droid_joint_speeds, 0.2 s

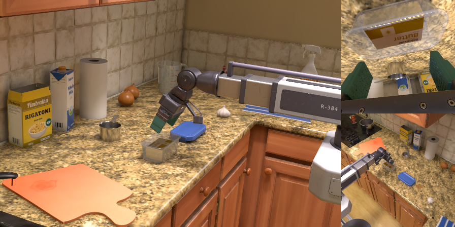R joints -1 74 57 3 -65 1, 659 18 114, 42 5 -90, -1 100 6, 94. Torso joints 723. Base. Camera 17 1394 649, 39 -87 -31, -90 -43 7

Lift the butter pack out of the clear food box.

[0.00, 0.000, 0.000, 0.00, 0.00, 0.00, 0.00, -0.105, 0.000, 0.000, 0.00]
